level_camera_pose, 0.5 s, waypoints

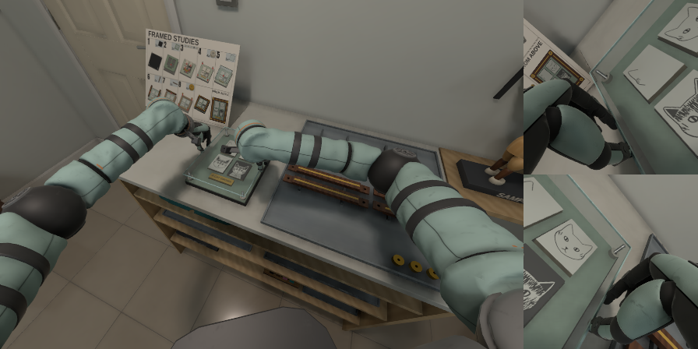R 18 461 427, 1 100 -1, 38 1 92, 10, tips 13 23 105, 13 55 106, 5 36 63. L -180 463 509, -1 100 0, -38 0 -92, 10, tips 12 -23 105, 13 -56 106, 6 -36 62. Base. Head -12 42. Camera 513, 2 76 65, 100 -3 0
R504615357501600499538501592010t500500500i500500500m500500500 L455616377499600500462500408010t500500500i500500500m500500500 B500500500 E500500

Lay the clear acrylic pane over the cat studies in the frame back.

R504618357500600500539500592009t509502500i501499501 L456618377500600500461500408008t508499500i501501500
